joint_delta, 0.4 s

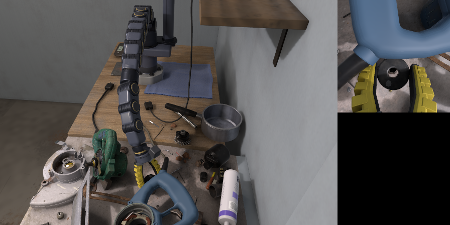R joints -3 30 0 7 -145 -12 -59, 665 106 45, 47 35 -81, 60 -80 0, 43. Camera 1140 189 710, -77 -5 -64, -8 100 2

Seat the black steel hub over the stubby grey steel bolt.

R497507502491492495507490
